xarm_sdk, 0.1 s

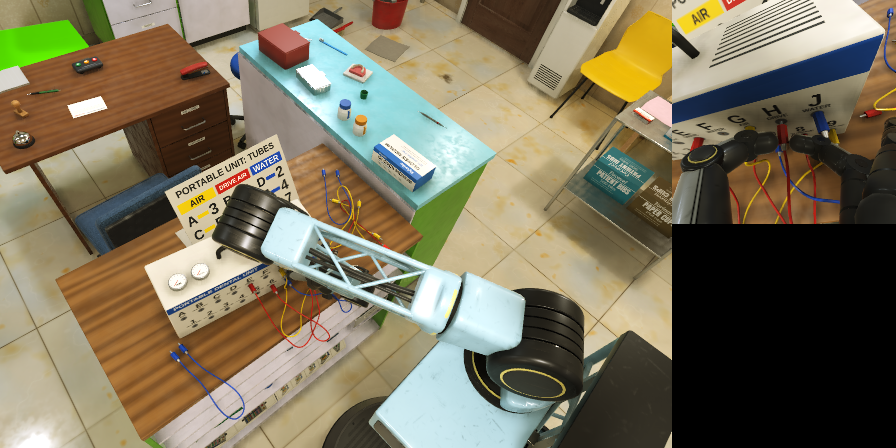R 636 -40 121, 79 0 -62, -27 -90 -35, 12, tips 0 -19 158, 30 125 157, 0 16 159, -30 124 157. Base. Camera 147 449 1303, 36 -47 -80, -70 -71 9
arm.set_servo_cartesian([636.1, -40.0, 121.2, -150.3, -44.7, -38.8])
arm.set_gripper_position(69)
arm.move_thumb(0.0, -19.2, 157.6)
arm.move_index(30.3, 125.0, 156.6)
arm.move_middle(0.0, 16.5, 158.6)
arm.move_ring(-30.3, 124.3, 157.3)
base.move(0.0, 0.0, 0.0)

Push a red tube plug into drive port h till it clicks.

arm.set_servo_cartesian([628.4, -38.5, 121.3, -149.1, -45.9, -37.7])
arm.set_gripper_position(95)
arm.move_thumb(0.0, -19.5, 157.7)
arm.move_index(30.3, 124.7, 156.9)
arm.move_middle(0.0, 21.1, 160.5)
arm.move_ring(-30.3, 124.7, 157.0)
base.move(0.1, 0.0, 0.0)
